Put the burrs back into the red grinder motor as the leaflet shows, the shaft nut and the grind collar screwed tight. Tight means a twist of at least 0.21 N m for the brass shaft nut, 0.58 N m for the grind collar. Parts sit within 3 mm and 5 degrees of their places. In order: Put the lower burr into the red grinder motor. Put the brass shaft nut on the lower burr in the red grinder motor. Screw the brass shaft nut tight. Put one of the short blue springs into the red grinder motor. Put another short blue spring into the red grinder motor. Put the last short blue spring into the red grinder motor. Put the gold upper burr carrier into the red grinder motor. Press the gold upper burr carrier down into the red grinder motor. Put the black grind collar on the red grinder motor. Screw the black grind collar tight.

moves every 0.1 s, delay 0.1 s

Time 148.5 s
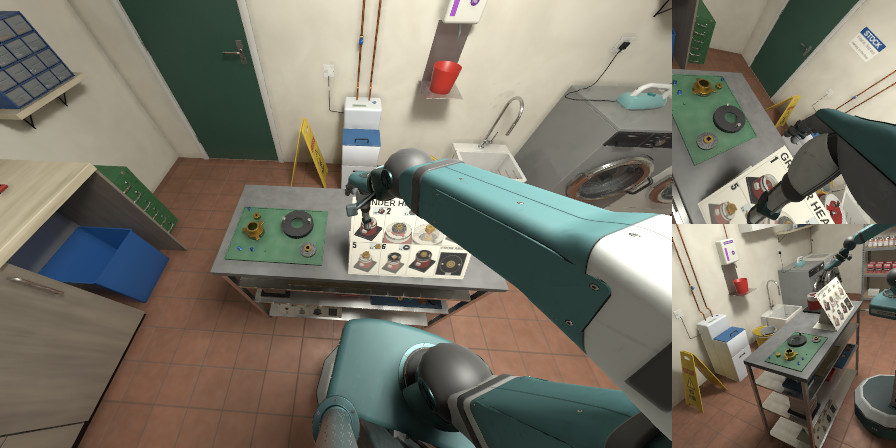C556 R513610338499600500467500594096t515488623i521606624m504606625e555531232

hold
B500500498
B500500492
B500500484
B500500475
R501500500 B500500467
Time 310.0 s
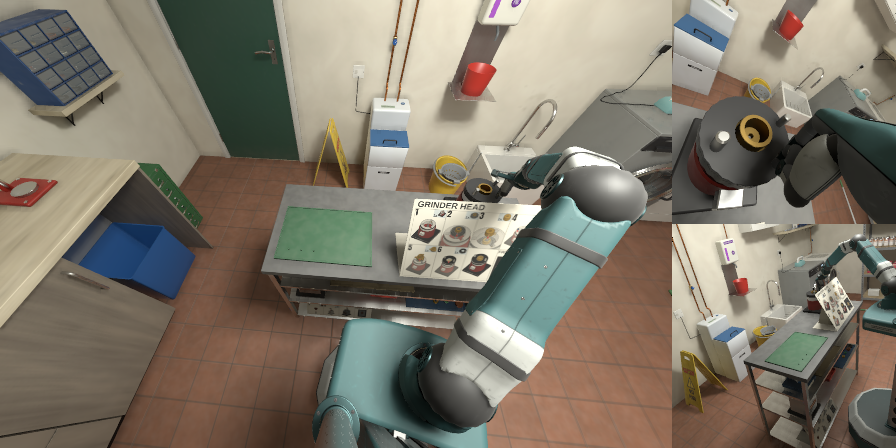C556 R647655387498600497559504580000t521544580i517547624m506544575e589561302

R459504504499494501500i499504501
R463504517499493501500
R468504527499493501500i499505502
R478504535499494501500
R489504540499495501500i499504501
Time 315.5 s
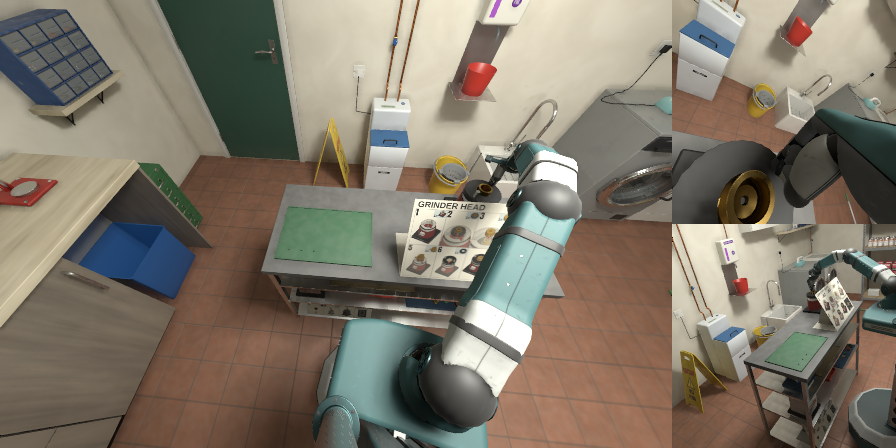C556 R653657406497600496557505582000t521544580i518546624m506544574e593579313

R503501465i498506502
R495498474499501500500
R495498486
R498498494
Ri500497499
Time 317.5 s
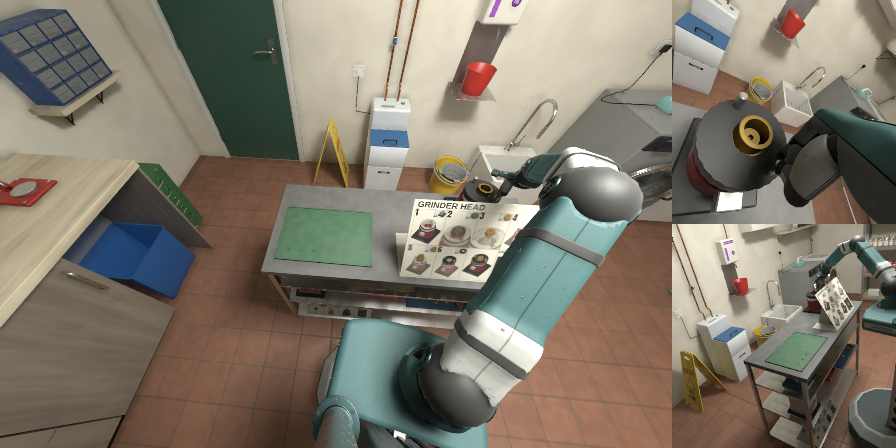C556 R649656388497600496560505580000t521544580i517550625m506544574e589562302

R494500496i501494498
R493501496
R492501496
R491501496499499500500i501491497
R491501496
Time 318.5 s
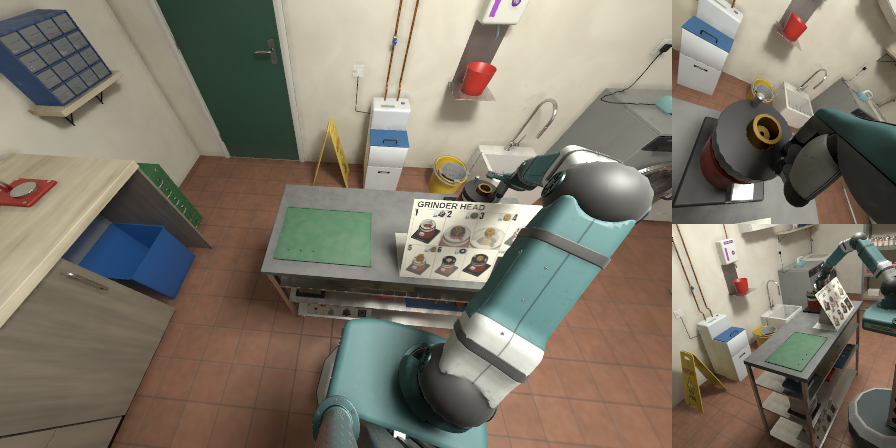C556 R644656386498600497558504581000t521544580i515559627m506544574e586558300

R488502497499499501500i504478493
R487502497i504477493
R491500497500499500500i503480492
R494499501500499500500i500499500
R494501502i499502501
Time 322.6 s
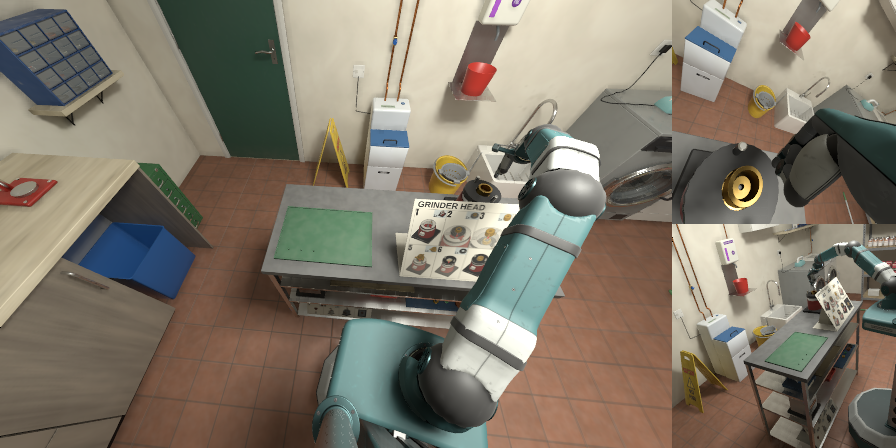C556 R649645404497600495555506583000t521544580i517547624m506544574e590571309

R501528500
R500522499
R502514498
R503508495500501500500
R507504489500502500500
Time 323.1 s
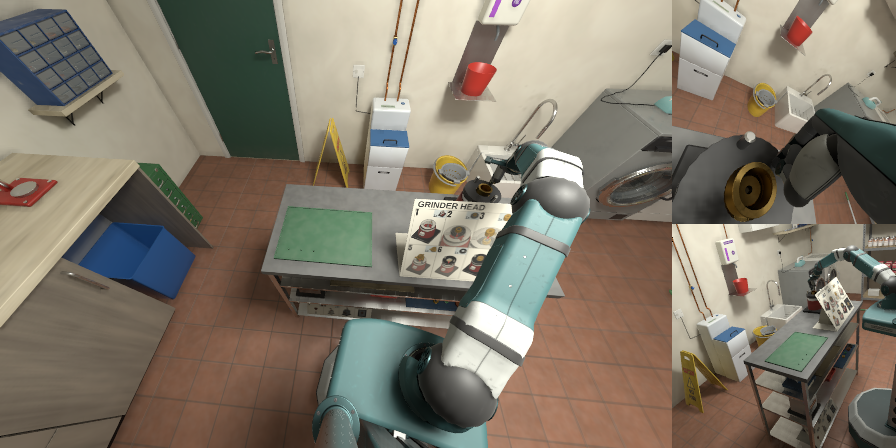C556 R650657405497600496556505583000t521544580i517547624m506544574e592576311

R511504482500503500500i500502501
R511504477500503500500
R507504475499503500500
R500504475
R495503475499501501500i499502501
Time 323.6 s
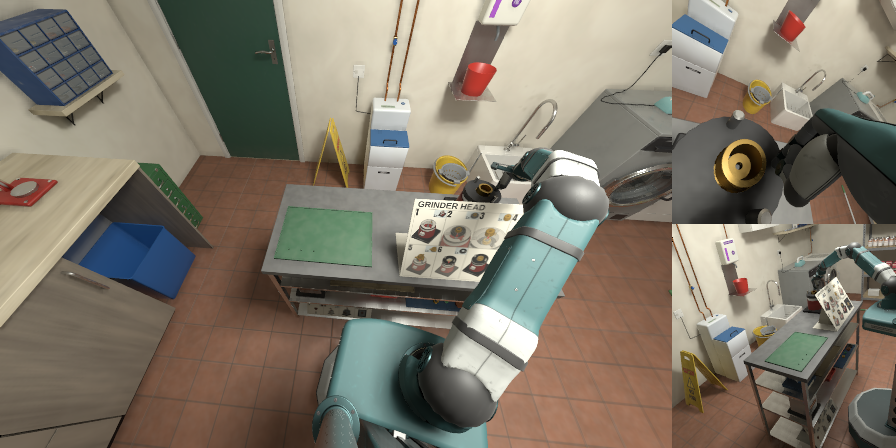C556 R654657398498600497559504580000t521544580i518547624m506544574e593571308

R490500478
R487497483
R491497490
Ri500499500
R500500499
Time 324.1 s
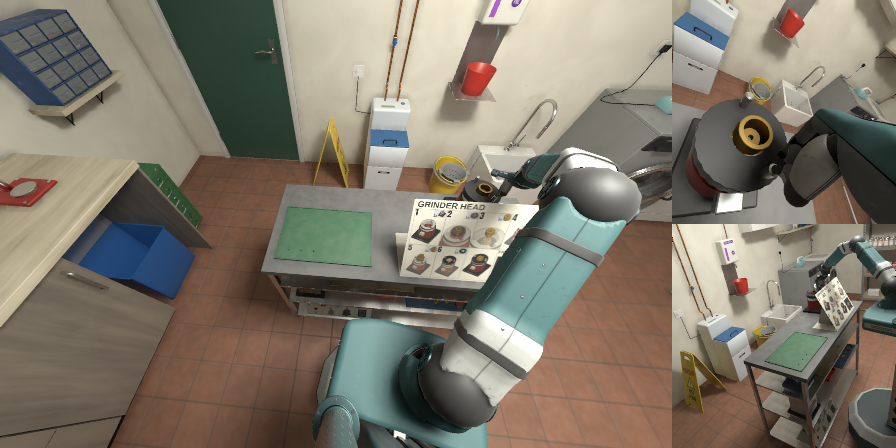C556 R650656389497600496560505580000t521544580i517549625m506544574e590562302

hold
Ri500499500
R498500498
R497500496
R496499496
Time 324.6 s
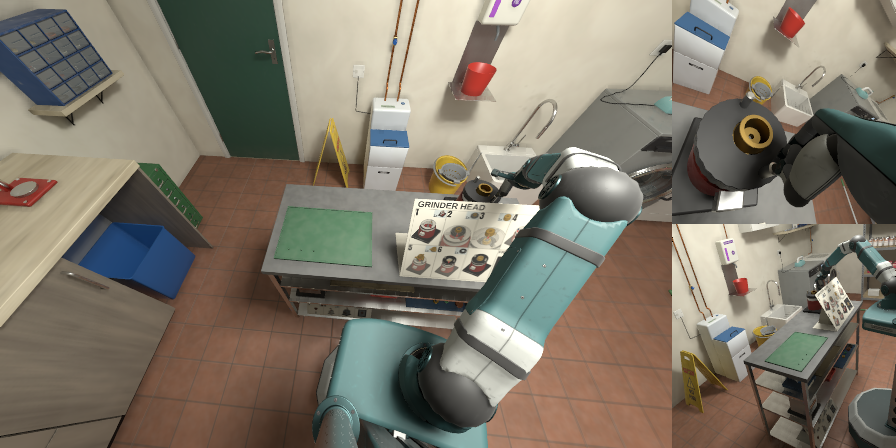C556 R649656388497600496560505580000t521544580i517548624m506544574e590562302

R496499496
R495500496
R494500496500499500500
R493500497
R493501497i501497499
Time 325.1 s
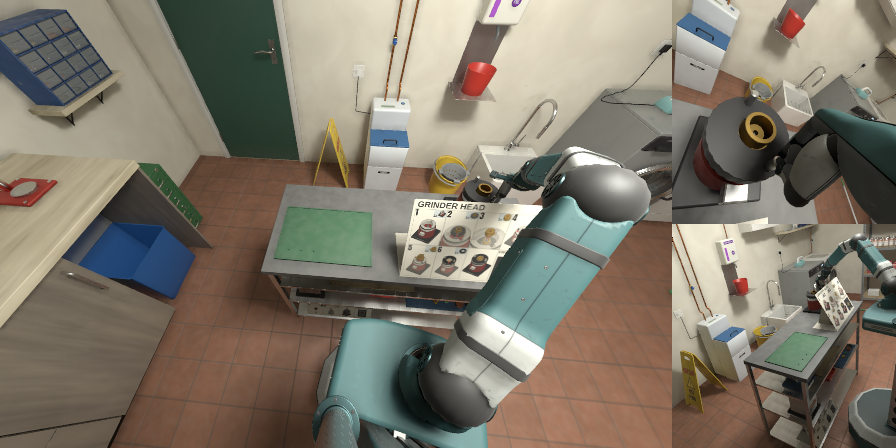C556 R647656386497600496560505580000t521544580i516552626m506544574e588559300

R492501497i501496499
R491502497i501493498
R490502497499499500500
R490502498i502488497
R489503498499499500500i503484496
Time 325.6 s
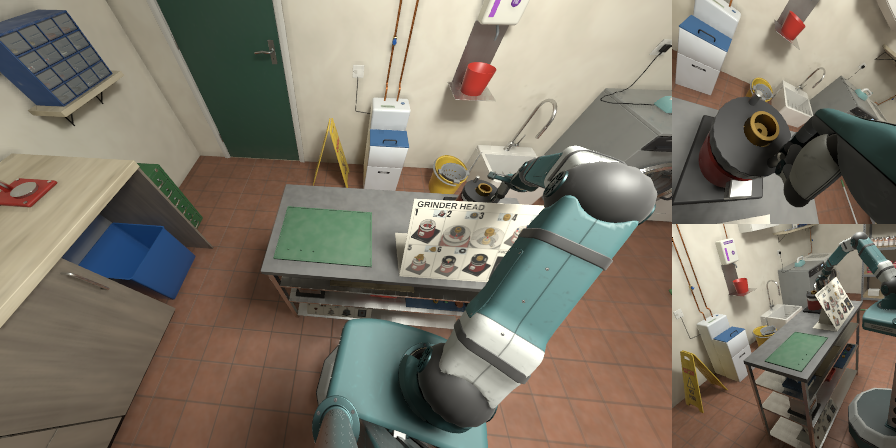C556 R645655385497600497559504581000t521544580i515561628m506544574e586558300

R487503499499499501500i503482495
R499499500500500500500i503480494
Ri504478494
Ri504478493
Ri503480493
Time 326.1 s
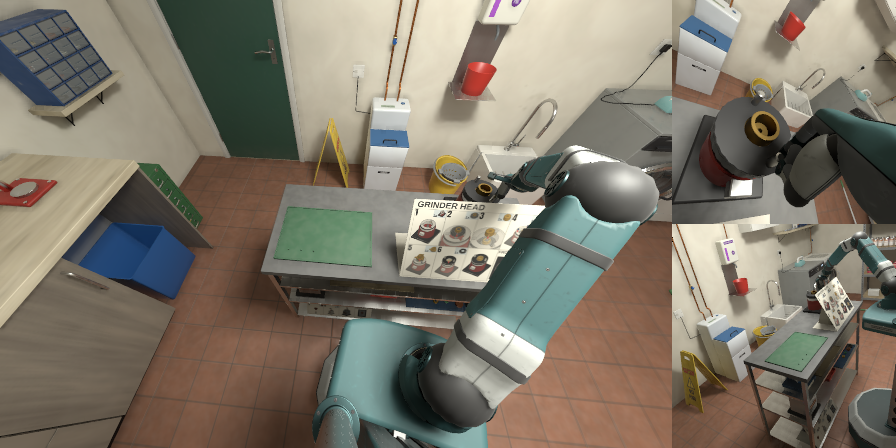C556 R645655385498600497559504581000t521544580i516557627m506544574e587557299

R496499499i503479493
R496499499i504479492
R496499498i503478492
R493501499i501477491
R491502499499499501500i503475490
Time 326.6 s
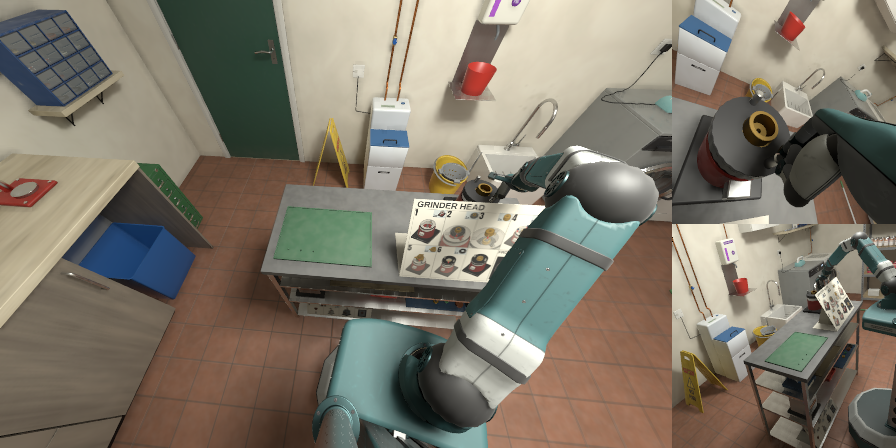C556 R645655385498600497559504581000t521544580i518555627m506544574e586558299

R488502498
R499498498500500500500i504475490
R500498498i505474489
Ri506474488
R495499497500500500500i505477489
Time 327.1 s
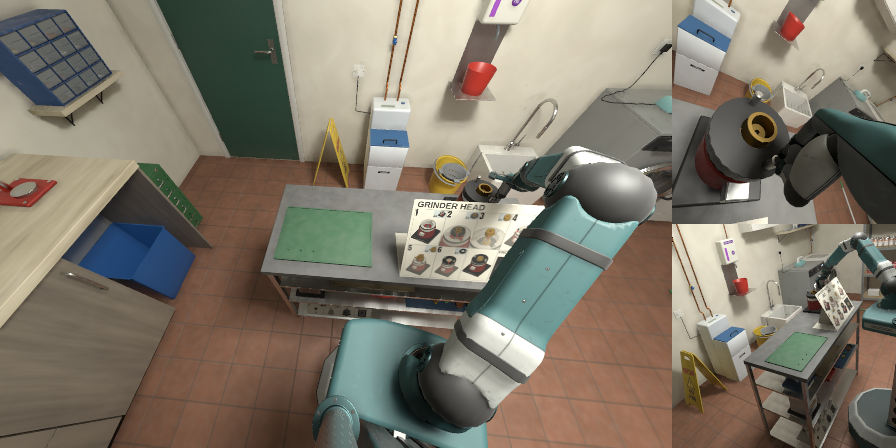C556 R646655385498600497559503580000t521544580i517549625m506544574e587558299

hold
hold
R497494503499500501500i505480490
R499488506498500501500
R499476506i505481490
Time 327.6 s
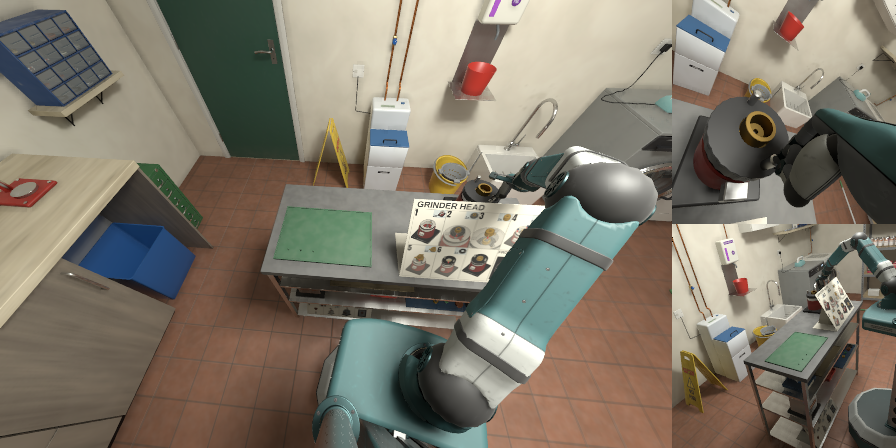C556 R647655386498600497560504580000t521544580i518546624m506544574e587558299

R495465503499499500500i504482490
R486458500499498500500i504484491
R479459498499498501500i500502501
R475460498498497502500i499506503
R475461498497497502500i499507503
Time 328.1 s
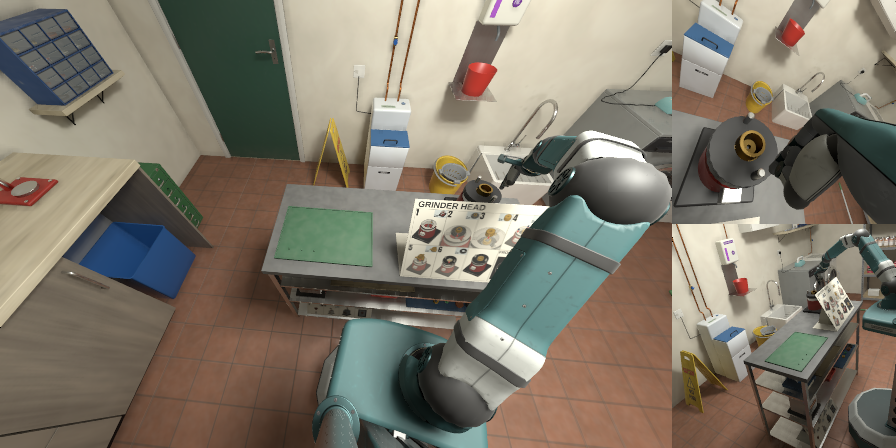C556 R643639387497600495558506581000t521542581i519536620m506544574e583553296

R480468498497497502500i498506503
R485478499498498502500i499506502
R492489501i499505502
R496495501
hold
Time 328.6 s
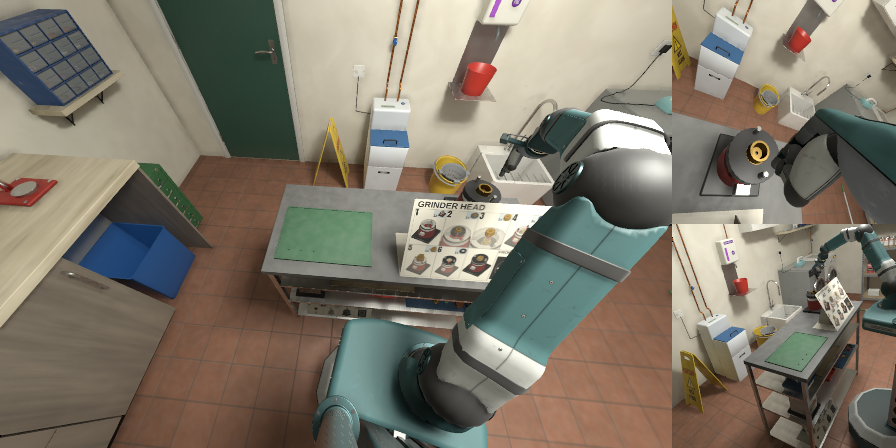C556 R634625386495600492554510583000t521544580i518546624m506544574e578547292

hold
R500501500
Rt499500508i499509502m500500504
Rt498492529i499528504m499502520
R500500500t495467542i501542503m498522541
Rt495449533i503546499m498555544
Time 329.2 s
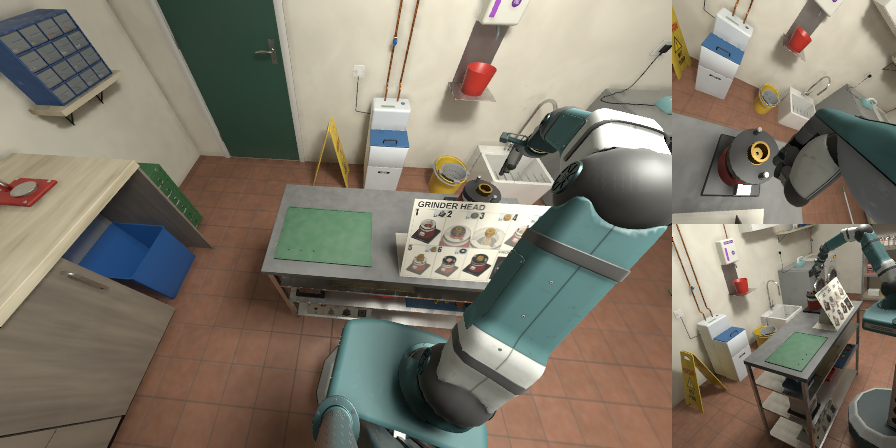C556 R634625386494599492554510583000t520544592i517556627m506543582e578547292

Rt497455514i503529497m499552527
Rt499473500i503518496m500539508
Rt500489497m500517499
Rm500508499
Ri501502499
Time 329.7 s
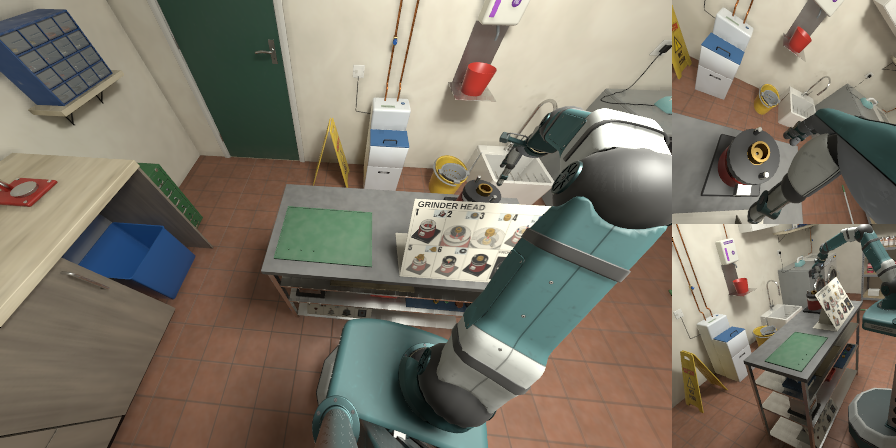C556 R634625386494599492554510583096t516490623i520604625m504603626e578547292

hold
hold
hold
hold
hold
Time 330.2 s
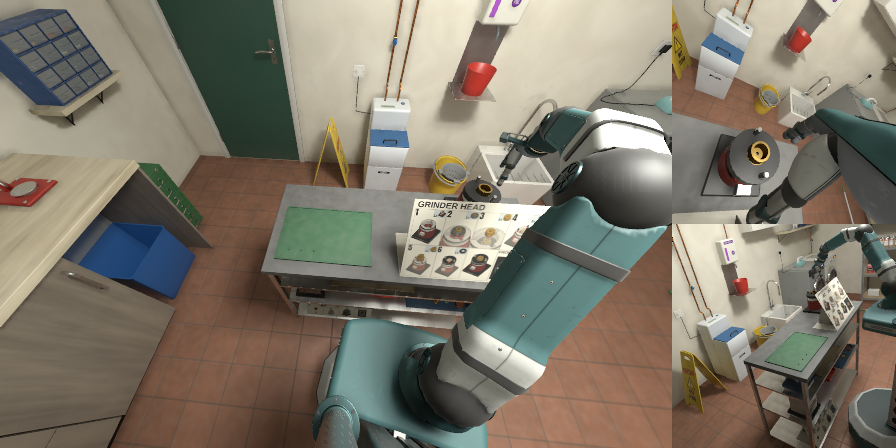C556 R634625386494599492554510583096t516488623i521602626m504606625e578547292

hold
hold
hold
hold
hold
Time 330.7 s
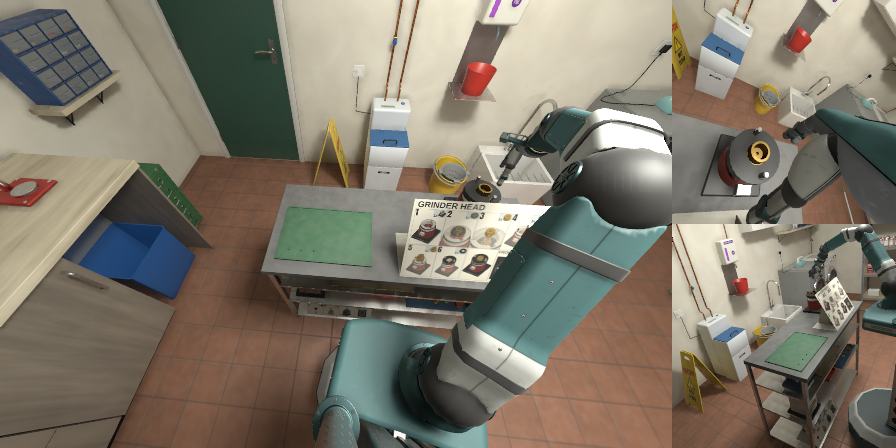C556 R634625386494599492554510583096t516488623i521602626m504606625e578547292

done
